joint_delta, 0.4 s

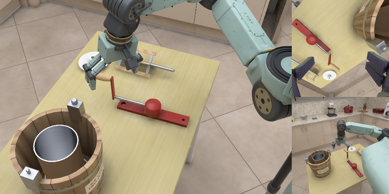R joints 39 106 -65 114 -75 101 -72, 635 158 253, 18 4 -98, 46 88 12, 120. Torso joints 596. Base. Camera 222 649 887, 35 -56 -75, -85 -53 0

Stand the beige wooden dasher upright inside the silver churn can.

R687443515628454458296500 B500500500
